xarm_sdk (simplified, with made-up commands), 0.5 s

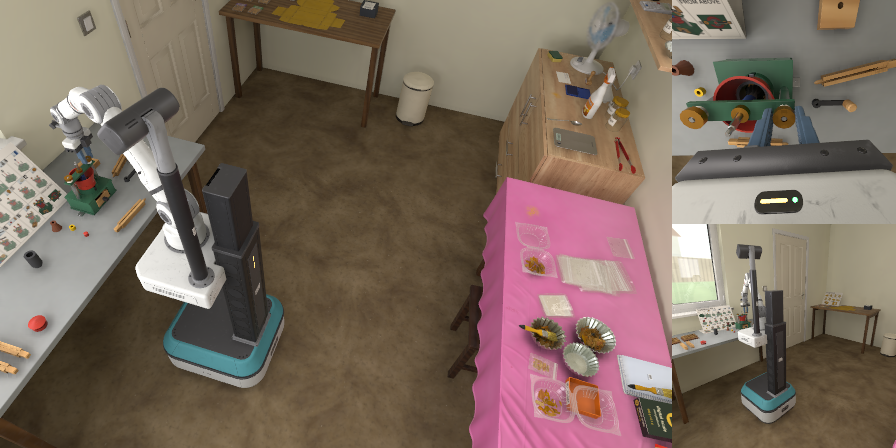R 608 -198 191, -1 0 -100, 6 -100 0, 29. Base. Camera -667 831 1441, 12 -63 -77, -96 -27 7
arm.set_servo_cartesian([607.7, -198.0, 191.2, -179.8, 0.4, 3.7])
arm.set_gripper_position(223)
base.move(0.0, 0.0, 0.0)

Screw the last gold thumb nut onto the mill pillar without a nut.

arm.set_servo_cartesian([607.5, -198.8, 191.0, -179.8, 0.4, 2.1])
arm.set_gripper_position(339)
base.move(0.1, 0.0, 0.0)
